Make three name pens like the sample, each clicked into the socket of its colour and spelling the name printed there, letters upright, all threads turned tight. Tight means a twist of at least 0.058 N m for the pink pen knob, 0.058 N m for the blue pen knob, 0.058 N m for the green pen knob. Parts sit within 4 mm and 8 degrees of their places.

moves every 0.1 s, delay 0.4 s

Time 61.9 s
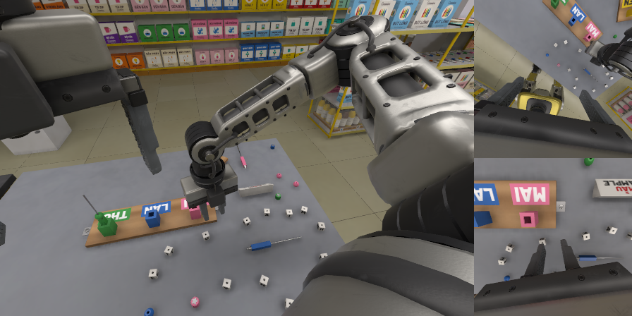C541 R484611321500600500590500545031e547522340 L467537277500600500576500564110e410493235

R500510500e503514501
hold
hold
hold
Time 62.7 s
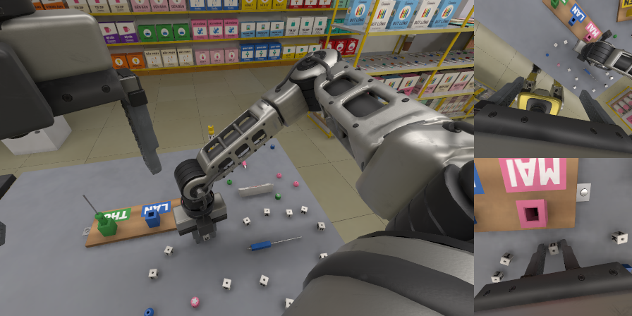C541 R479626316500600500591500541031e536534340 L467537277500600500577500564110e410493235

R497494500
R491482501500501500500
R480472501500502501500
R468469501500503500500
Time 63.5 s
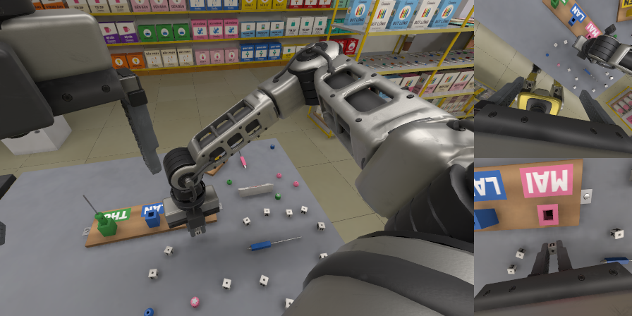C541 R473618316500600500592500539015e534531340 L467537277500600500576500564110e410493235

R455472502500504500500
R455472502500504501500
R456472503500503501500
R456472503500503500500
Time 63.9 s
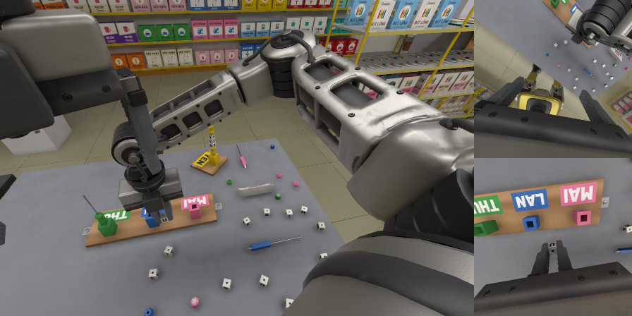C541 R457606316500600500594500535015e521526337 L467537277500600500576500564110e410493235

R456472502500504500500
R456473502500504501500
R464482502501503501500
R477496502501502500500
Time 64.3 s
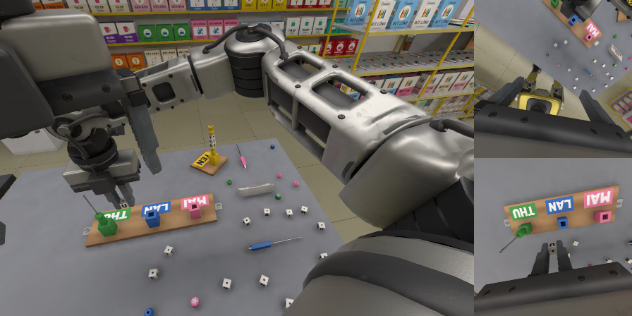C541 R436593317500600500596500530015e507523331 L467537277499600500576500564110e410493235

R488503502
hold
R499501501
hold
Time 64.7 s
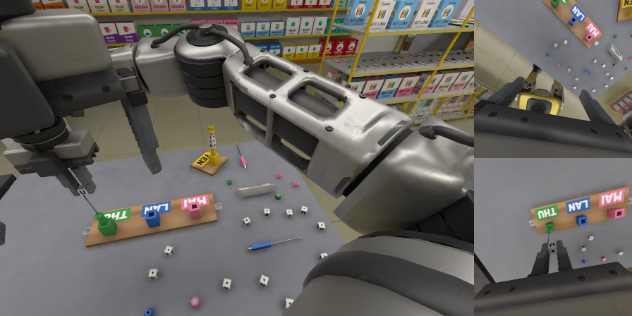C541 R419584317500600500597500525015e492522320 L467537277500600500576500564110e410493235

hold
R501504500
R502509499
R501517500
R500524500
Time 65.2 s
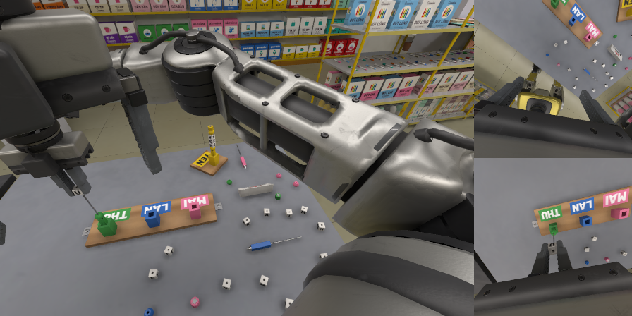C541 R417585318500600500597500524015e489523317 L467537277500600500577500564110e410493235

R500530501
R500531501
R500527501
R500520501
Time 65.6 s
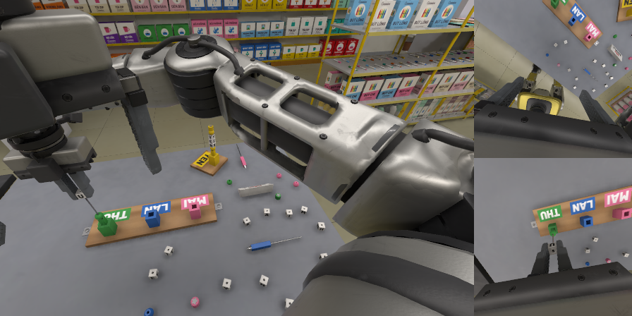C541 R418588318500600500597500524015e489525318 L467537277500600500576500564110e410493235

R500511501
hold
hold
hold
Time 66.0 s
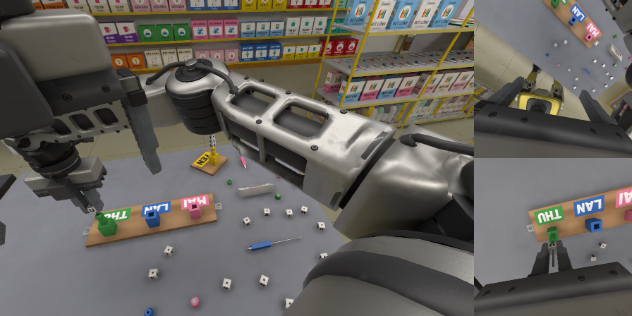C541 R418601318500600500597500524015e488532317 L467537277500600500576500564110e410493235

R500500501500500500515
hold
hold
hold
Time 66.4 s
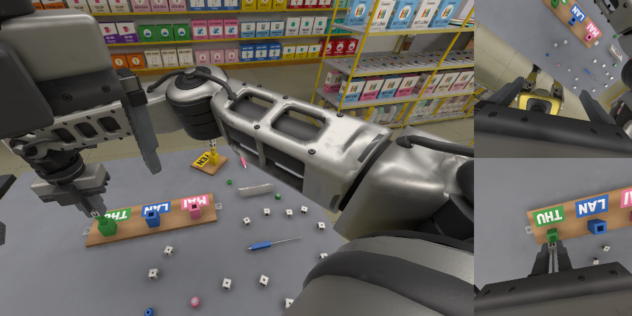C541 R418604318500600500597500524015e488533317 L467537277500600500576500564110e410493235

R501494494
R503485484
R511475482500501500500
R522469489500503500500e521472516
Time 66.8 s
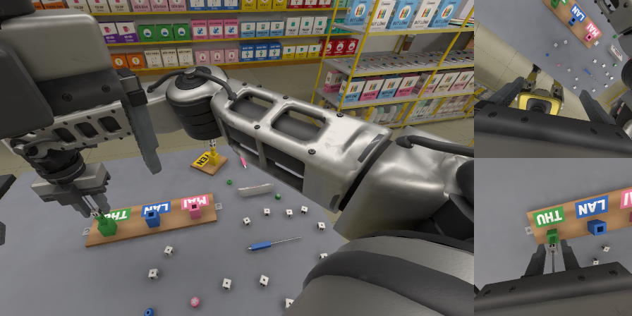C541 R418604318500600500597500524030e488533317 L467537277500600500576500564110e410493235

R535473498500504500500e531472522
R547486502500504500500
R554496503499503500500
R556499504499503500500
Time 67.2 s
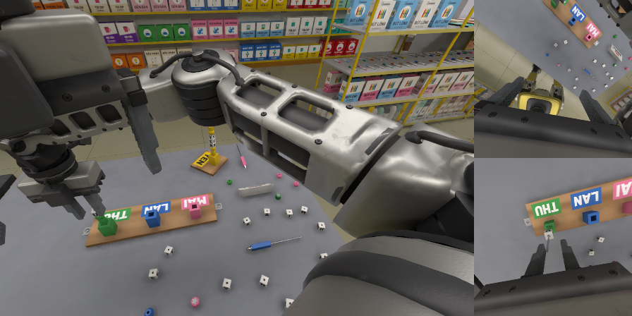C541 R421596312500600500597500523030e490529319 L467537277500600500576500564110e410493235

R555500504500503499500
R556501504500503499500
R556500504500504499500
R556501504499504499500
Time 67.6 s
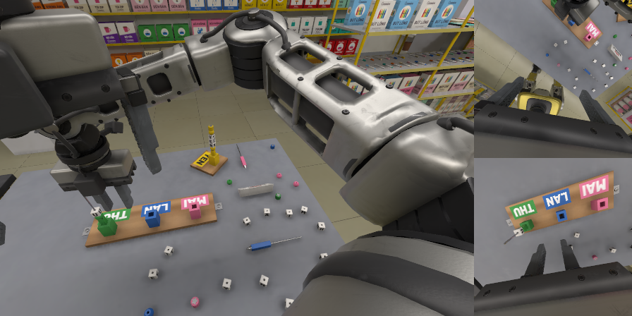C541 R441590313499600500598501518030e507519330 L467537277500600500577500564110e410493235

R556501504499503499500
R556501504500503500500e556500500
R555501504500503500500e558503496
R555503504500503499500e558508492
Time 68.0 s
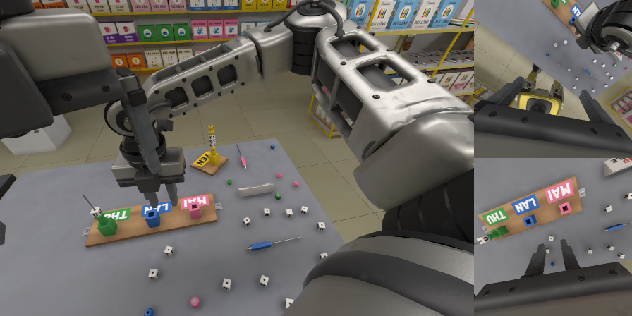C541 R464590315499600501599500513030e528517337 L467537277500600500576500564110e410493235

R555507504500503499500e559513487
R554511504500503499500
R553515503500503499500
R551519503500503499500
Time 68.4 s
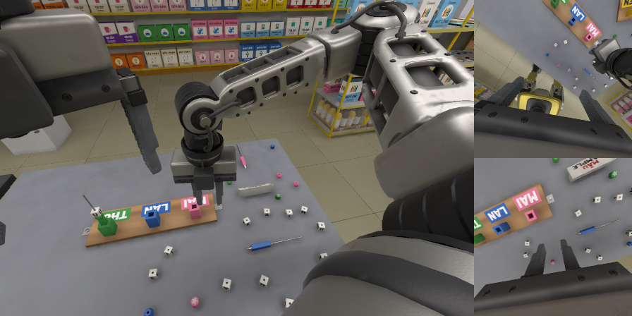C541 R485590317499600500600501509030e552517338 L467537277500600500576500564110e410493235

R550523503500504500500
R550524504500504500500
R550525504500503499500
R549525503500503499500
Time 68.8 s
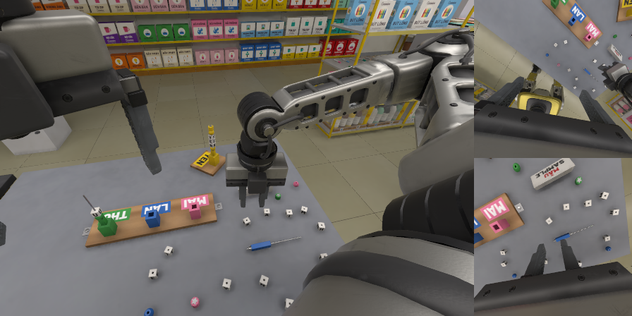C541 R511596319500600500600500504030e578525331 L467537277500600500576500564110e410493235

R548525503500503499500
R548525503500503500500
R544526504500503500500
R537528503500503499500e511494474
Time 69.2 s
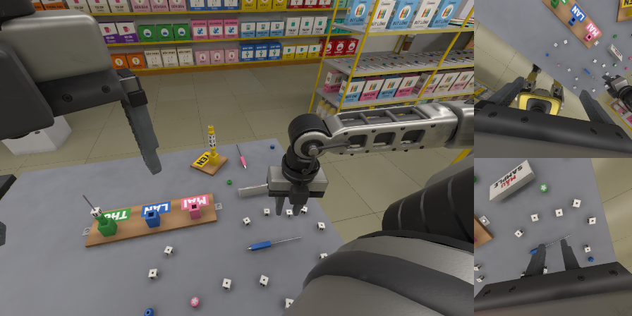C541 R530605321499600500600501500030e600537313 L467537277500600500577500564110e410493235

R524527502e504488494
R511523501e499488508
R502515501501500500500e497490512
R499507500
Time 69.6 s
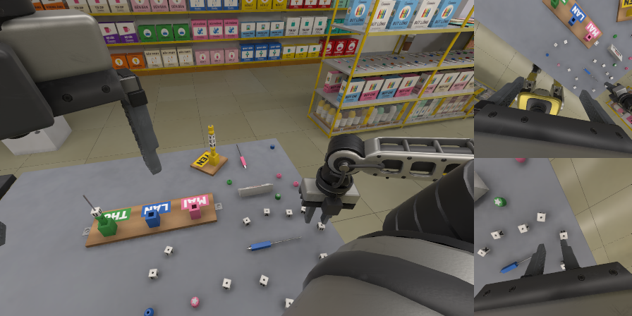C541 R552617323499600500600501495030e612541292 L467537277500600500576500564110e410493235

hold
hold
hold
R500500500500500500470
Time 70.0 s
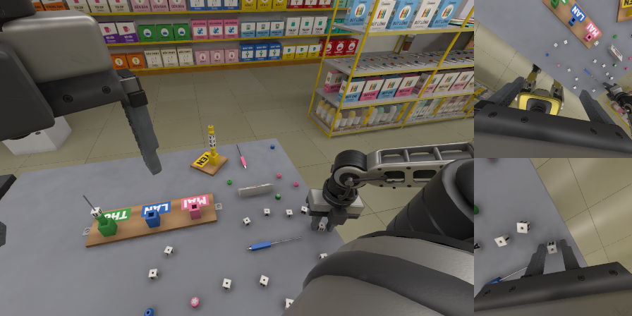C541 R556626323500600500600500494030e612537292 L467537277500600500576500564110e410493235

hold
hold
hold
R496494500
R488484499
